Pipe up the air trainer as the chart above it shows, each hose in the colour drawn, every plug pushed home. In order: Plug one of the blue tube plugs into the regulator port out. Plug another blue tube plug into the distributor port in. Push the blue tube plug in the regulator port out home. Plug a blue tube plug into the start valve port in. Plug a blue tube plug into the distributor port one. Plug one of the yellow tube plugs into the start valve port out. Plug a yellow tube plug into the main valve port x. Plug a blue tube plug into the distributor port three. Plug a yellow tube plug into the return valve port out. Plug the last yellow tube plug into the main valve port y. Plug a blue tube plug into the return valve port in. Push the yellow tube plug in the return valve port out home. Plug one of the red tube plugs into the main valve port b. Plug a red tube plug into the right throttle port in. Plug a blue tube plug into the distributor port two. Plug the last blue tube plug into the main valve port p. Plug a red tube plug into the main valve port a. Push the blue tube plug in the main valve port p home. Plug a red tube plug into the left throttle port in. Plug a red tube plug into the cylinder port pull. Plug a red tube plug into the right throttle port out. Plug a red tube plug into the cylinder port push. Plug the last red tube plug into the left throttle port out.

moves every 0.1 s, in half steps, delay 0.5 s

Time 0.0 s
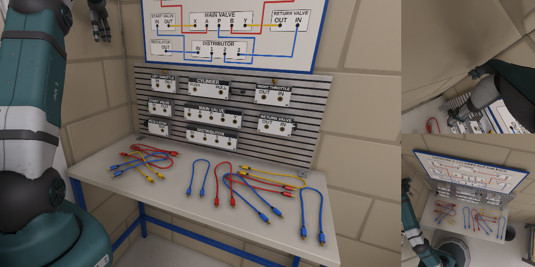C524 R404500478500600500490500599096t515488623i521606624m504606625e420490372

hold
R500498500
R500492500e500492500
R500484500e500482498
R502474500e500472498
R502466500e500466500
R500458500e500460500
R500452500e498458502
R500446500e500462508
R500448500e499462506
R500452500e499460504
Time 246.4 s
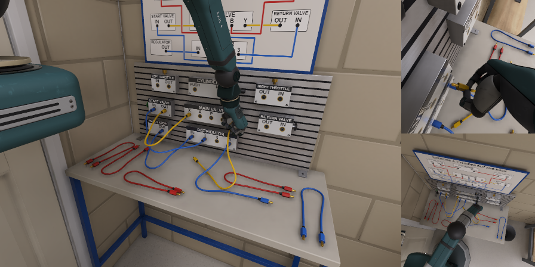C524 R527579440471577556572556459000t517536606i519556608m506545562e481454380

R516492456500506500500
R529486419500512498500
R535484397500514498500
R536484395500516498500
R536484395498516500500
R536484393498518500500
R536484393500518498500
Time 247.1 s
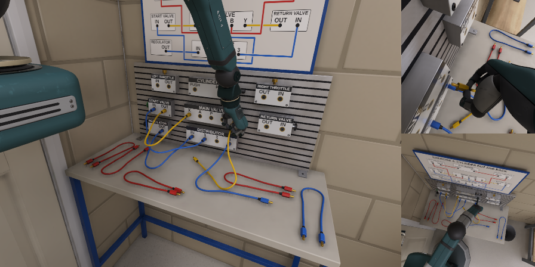C524 R529578434473578557571556457000t517536606i519556608m506545562e483450376

R536482393500518498500
R536482395498518500500
R536484393498518500500
R540480394498518498500
R540476406498516498500
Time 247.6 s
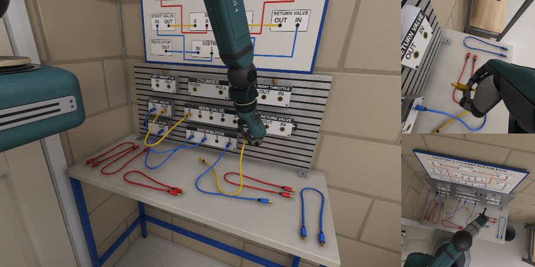C524 R539574407483578560564555447000t517536606i519556608m506545562e488442362

R547462460498504498500
R548450517497490496500
R543446565497480496500
R532452589498476498500
R528456598498476498500
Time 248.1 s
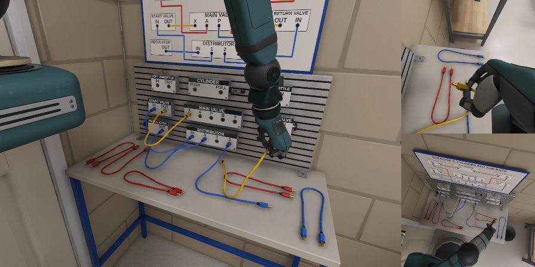C524 R547569383493579561556554437000t517536606i519556608m506545562e491437350

R524462601497476496500
R514488601499476496500
R498522594498478498500
R483560569500484498500
R472588542500490498500
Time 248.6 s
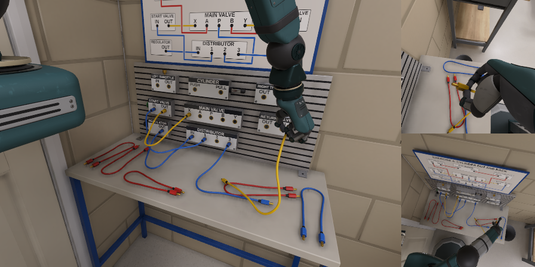C524 R559557391488580559564552443000t517536606i519556608m506545562e489436352

R464602525500494500500
R468598525500496500500
R485570536502496500500
R504538548
R516514552
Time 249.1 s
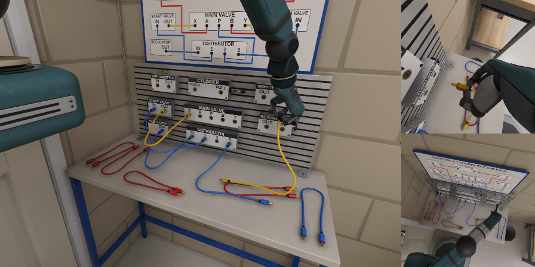C524 R560559411479581554573550454000t517536606i519556608m506545562e490444361

R518504547500500502500
R512500530
hold
hold
hold
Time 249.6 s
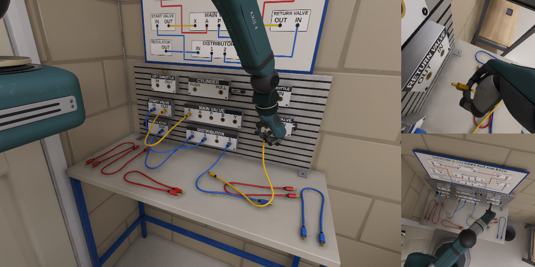C524 R555580422476581554575550458000t517536606i519556608m506545562e493461370

hold
hold
R504500507
R507500515
R505500515
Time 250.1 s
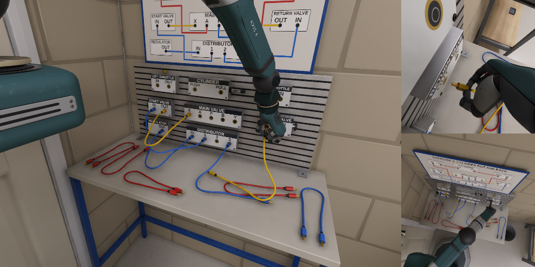C524 R557580427475580554575551458000t517536606i519556608m506545562e493464371

R504500511
R504500509
R504500509500500500500
R504500507
R504500507
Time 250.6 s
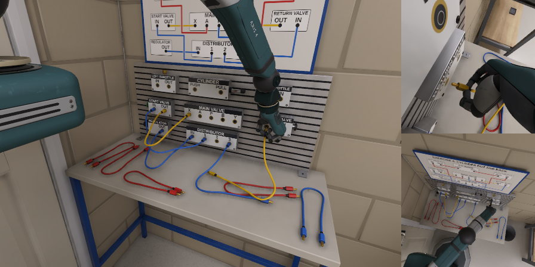C524 R558580429475580554575551458000t517536606i519556608m506545562e493466372

hold
hold
hold
R503494505500502500500
R503492505
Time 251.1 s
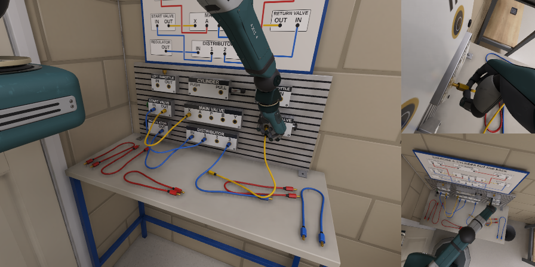C524 R559580431475580554575551458000t517536606i519556608m506545562e493467372

R503488505
R501484504
R501480504
R503478505
R503478505
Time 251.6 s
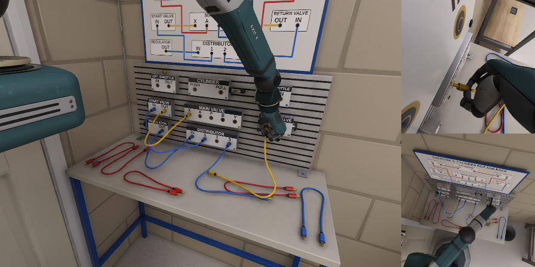C524 R559580431475580555574552457000t516536606i519556608m506545562e493468373

R502480508t504521486i505479485
R502480508
R502480510
R503482514503500495500
R503486516505502495500
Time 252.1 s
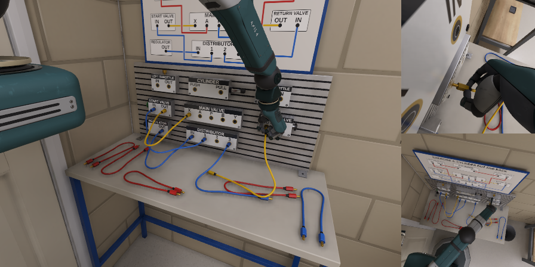C524 R559578431475580554574552457000t516537606i518557608m506545562e492465372

R506490519507502493500
R508492521505502495500
R511492524
R513492526
R513492524
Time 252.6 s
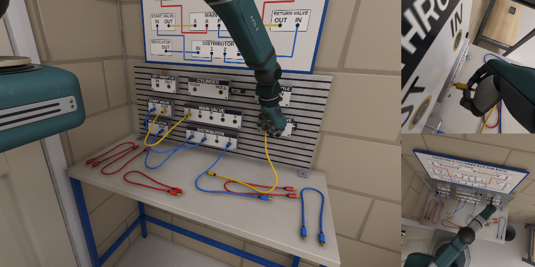C524 R558575431476580555574552457000t517537607i518557608m506545562e492463372

hold
hold
hold
R509490515501498496500
R506490511
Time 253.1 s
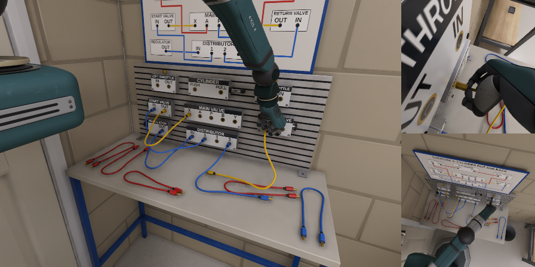C524 R559575433478579557574552457000t514539605i519556608m506545562e492464373

R503492505
R502494502
R500496498
R499496496
R499496496
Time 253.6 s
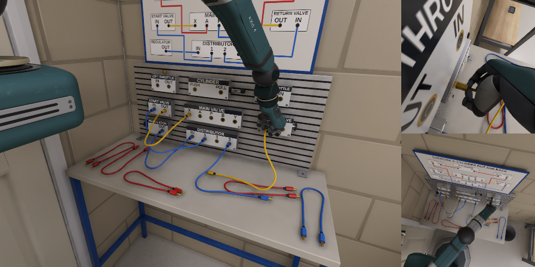C524 R559575433479579558574552457000t514539605i519556608m506545562e492463373

hold
hold
R500498498
hold
R500498498
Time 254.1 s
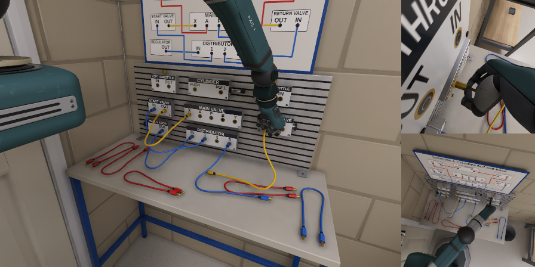C524 R558575432479579558575551457000t516539606i519555608m506545562e491462372

hold
Rt504518488i504482487m500500501
R501496496t503510493i502490493m500499504
R502492491500502500500t502498500i500502498m500499506
R503480485500504500500t501492501i499508500m500498508
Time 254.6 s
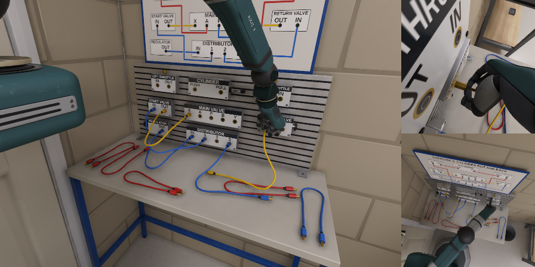C524 R558575432479579558575551458000t516539606i519555608m506545562e491462372

R503470473502504500500t500490500i497508499m500499508
R495472456502506500500t500491500i497509500m500500506
R487480444500506500500i498506500
R482484440500506500500i499503500
R483486446500506500500
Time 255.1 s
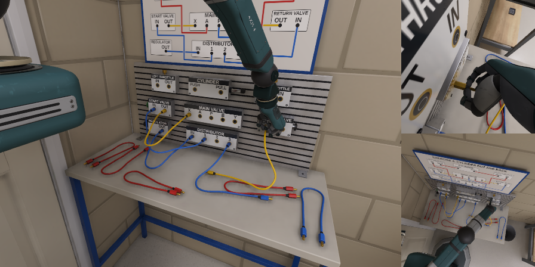C524 R558575431479579558574551457000t517537606i520557608m506544567e492461372

R492492469
R498498490
hold
hold
R469524486497486495500
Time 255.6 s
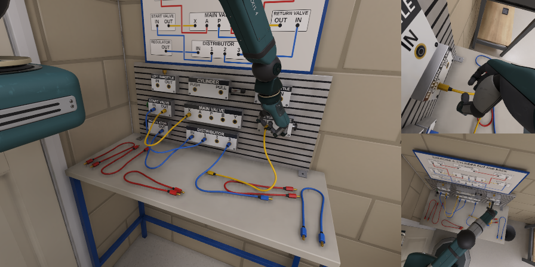C524 R556569419483579559572551453013t517527606i517567607m506543574e490449365

R440548473496472489500
R424558468495466485500
R424558468493466485500
R424558468493466485500
R427556472493466483500
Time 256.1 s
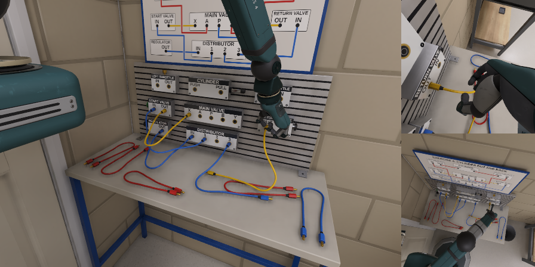C524 R555568416483579559572551453013t518527606i517567607m506544574e490448365

R443548481493466483500
R460538492493466483500
R476530505493466483500
R486526511491468484500
R491522514491468484500
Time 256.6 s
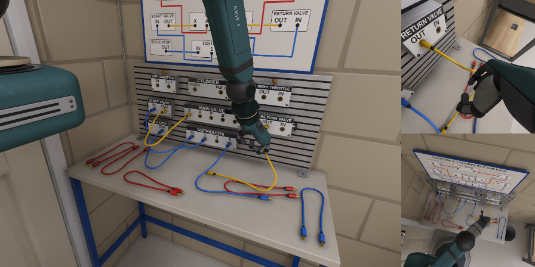C524 R536584407478585548590537476013t518527606i517567607m506544574e490450367

R495520515490468482500
R497520517492468481500
R495520517490468482500
R493520516490468482500
R493522518490468482500
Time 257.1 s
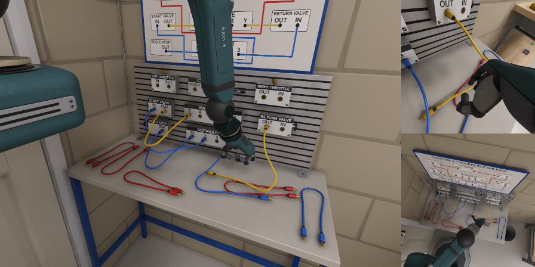C524 R528593406479591535598522503013t518527606i517567607m506544574e491456370

R486532521492470481500
R478540525493472485500
R470550524496480491500
R468550525499486496500
R477534517
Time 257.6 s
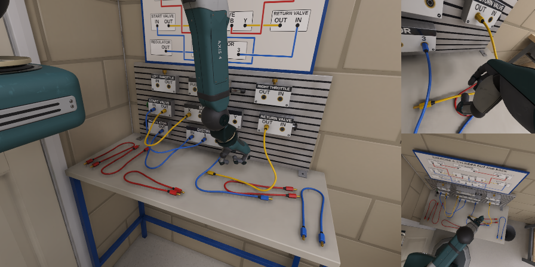C524 R527599410486597521595507530013t518527606i517567607m506544574e490462374

R491512506
hold
hold
R491518506500498500500
R484532511500496500500
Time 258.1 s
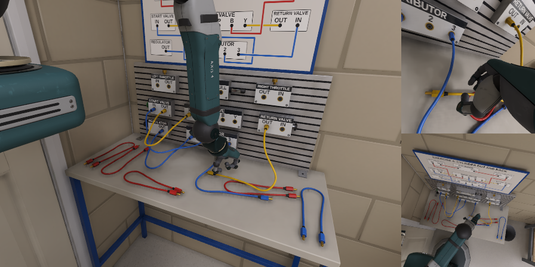C524 R521610416492599515588500548013t518527606i517567607m506544574e488473379

R480532514500496500500
R482520514500496500500
R482512512500496500500
R484506511500496500500
R486504511500496500500
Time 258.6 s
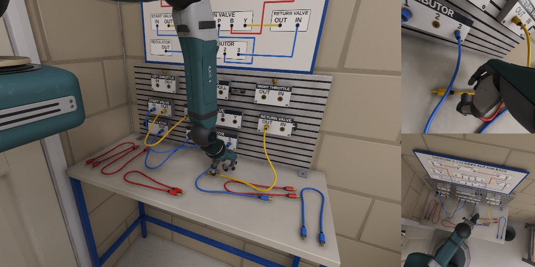C524 R520612416492599515587500548013t518527606i517567607m506544574e488474380

R485502509500496500500
R485502509500496500500
R485502509500496500500
R491502506
R496500503
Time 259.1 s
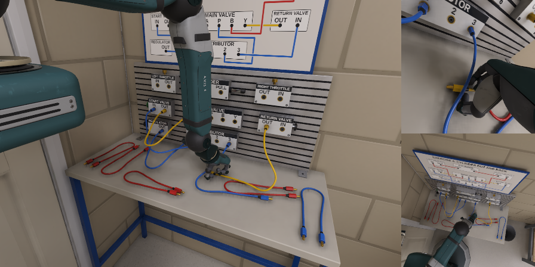C524 R515617420491599514585500552013t518527606i517567607m506544574e486479383

Rt500505500i500495500
hold
hold
Ri500495500
hold
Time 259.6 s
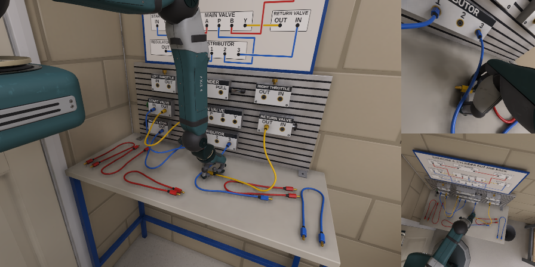C524 R512618422491599514584500555013t517527606i517567607m506544574e484480385

Rt500498500i500499500
Rt501506497i502493496m500500499
Rt502515493i503486492m500500497
Rt503521489i504481488
Ri503483490m500500497
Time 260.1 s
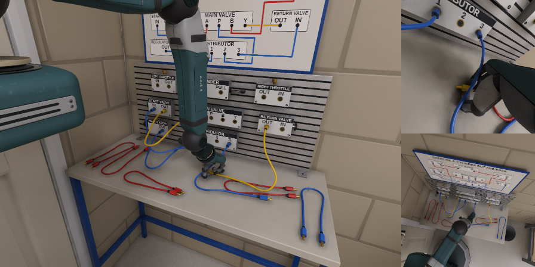C524 R512618422490599514584500555005t517532606i518561608m506543574e484479385

Rt502519490m500500497
Ri503485492m500500497
Rt502519489i503484491m500500497
Rt503519487i504483490m500500497
hold
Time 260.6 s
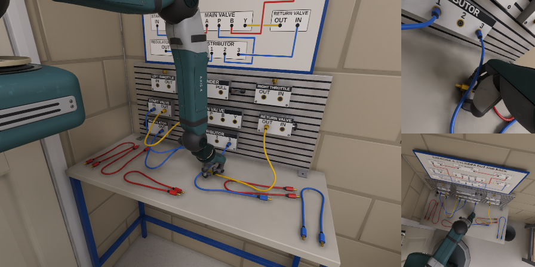C524 R512618422490599514584500555000t518534605i520556605m506544572e484480385

Rt503520487m500500497
hold
hold
Ri504482489m500501498
hold
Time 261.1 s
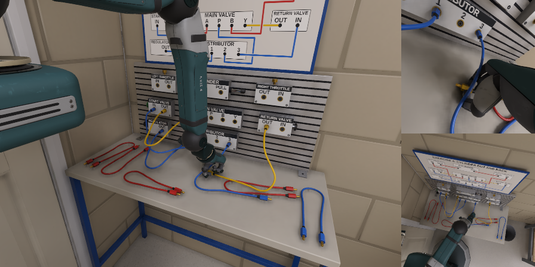C524 R512618422490599514584500555000t517535606i519556606m507544567e484479385

R504496497500502500500
R514484489500504500500
R530470478500510502500
R552460465503518504500
R562456461504526507500
R551456471507530513500
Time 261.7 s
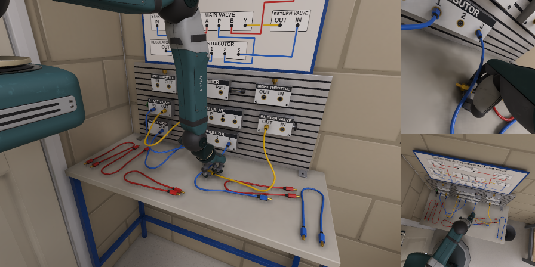C524 R512617422490599514584500554000t517535606i519556606m507545563e484479385

R533456489509532516500
R517462503510532520500
R507464513510530520500
R502466518510530520500
R500466518510530520500
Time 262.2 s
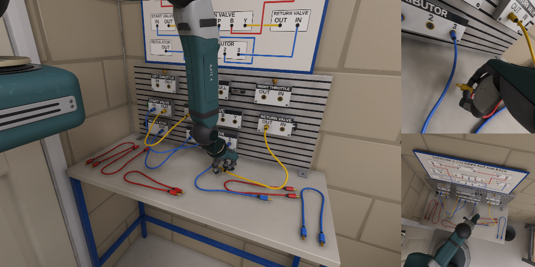C524 R523608415488597519592504539000t517535606i519556606m507545563e489470378

R500466520510532520500
R498466521508532521500
R498466521508532521500
R498466521508532521500
R496466521508532521500
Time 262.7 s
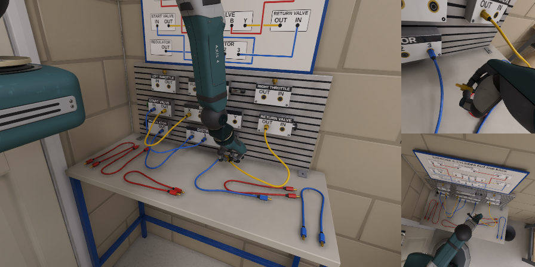C524 R525599418479592532597517515000t517535606i519556606m507545563e489463376

R496466521508532519500
R496466521506534519500
R498466523506534519500
R497466525506534519500
R500468531505530517500
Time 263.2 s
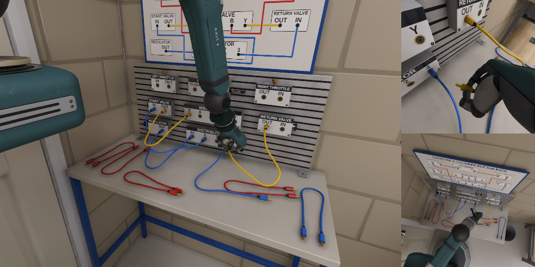C524 R524589424473584548592537487000t517535606i519556606m507545563e485454377

R508476541503522514500
R518484551502514510500
R521492553
R517498546
R511500524
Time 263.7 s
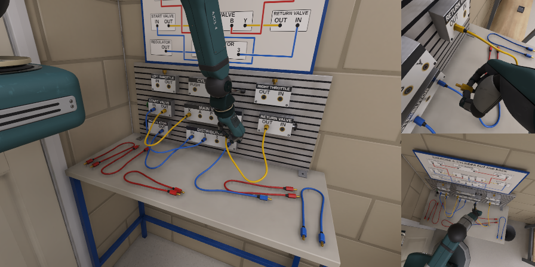C524 R523581430476577559578552465000t517535606i519556606m507545563e481450377

hold
hold
hold
R500500500
R507498505502502500500
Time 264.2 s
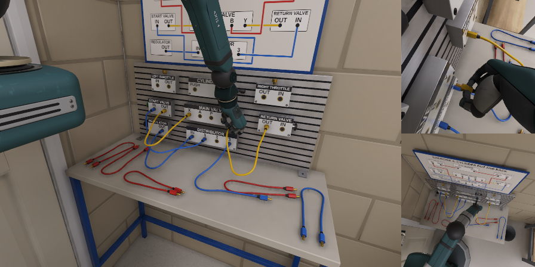C524 R528578443476575562572557459000t517535606i519556606m507545563e480453381

R512496508
R512498510502502500500
R508500509
R504500507
R504498507
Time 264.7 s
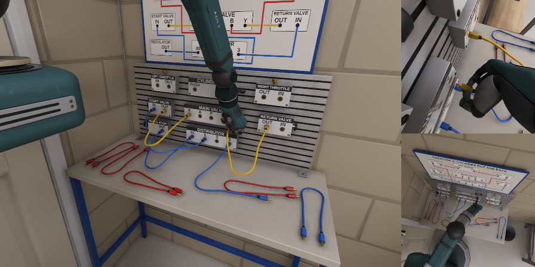C524 R528578443477574563572556460000t517535606i519556606m507545563e480453381

R504498507
R504500507
R503500505
hold
hold
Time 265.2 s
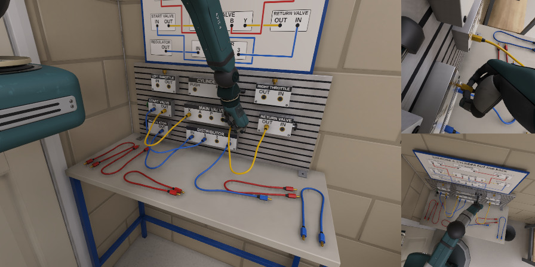C524 R530577445478574564572557459000t517535606i519556606m507545563e480455381

R503496504
R505490503
R505486503
R505486505
R504488509
